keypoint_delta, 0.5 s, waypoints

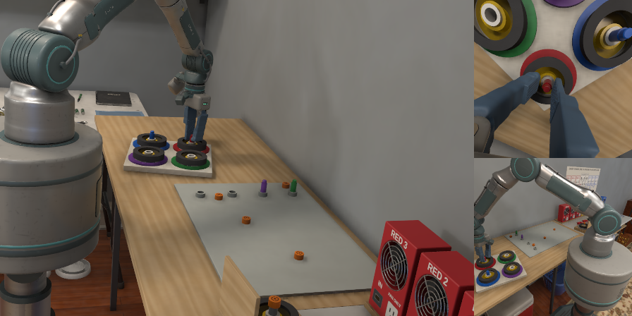R -81 615 1891, 0 100 0, -64 0 77, 24. Base. Camera 676, 4 33 94, 99 -11 0

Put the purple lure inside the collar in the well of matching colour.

R526445466499500500499500500
